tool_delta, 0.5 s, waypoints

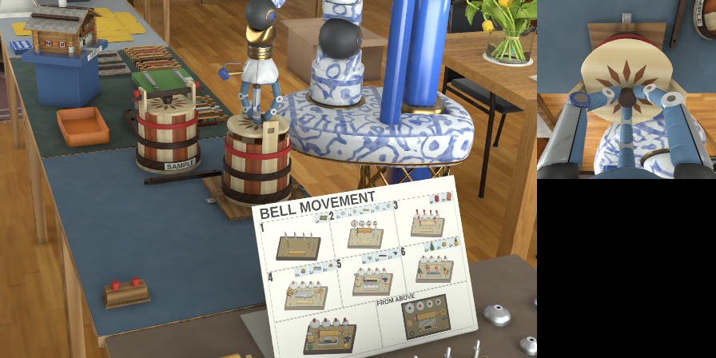R 4 682 1718, 1 100 0, 15 0 99, 22, tips 0 -18 146, 17 10 146, -17 10 146. Base. Camera 899, 2 44 90, 100 -4 0

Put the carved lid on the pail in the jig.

R500501519500501499485t500512494i484490491m515493492 B500500500
